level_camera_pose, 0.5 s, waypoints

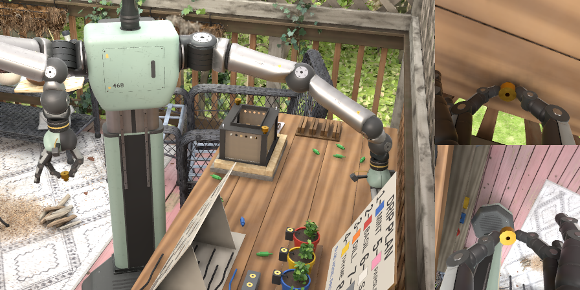R -436 860 1420, 0 100 0, -98 0 -17, 19, tips 0 -19 145, 23 78 145, 0 18 146, -23 78 145. L 568 1090 1610, 8 99 -9, 3 9 100, 18, tips 0 19 144, 23 -97 134, 0 -17 145, -23 -91 138. Base. Camera 1113, 1 47 88, 100 -2 0
R391715605500600500402500483019t500500500i500500500m500500500r500500500 L642772653508599491503509600018t500500500i500500500m500500500r500500500 B500500500

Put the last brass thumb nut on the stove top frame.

R391715605500600500402500483004t500510496m500484494 L638760650508599491505509599004t500484494i500510507m500523490r500501501
